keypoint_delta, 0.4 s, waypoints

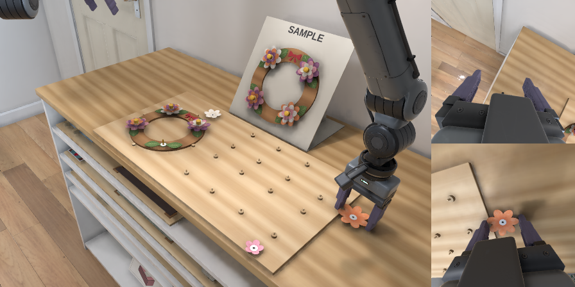R 304 593 594, -6 100 6, 66 8 -75, 66. L -409 390 1436, 22 89 39, 87 0 -49, 94. Base. Camera 612, 0 57 82, 100 0 0

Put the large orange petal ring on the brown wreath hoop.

R493465504504500498498499504 L500500500 B500500500
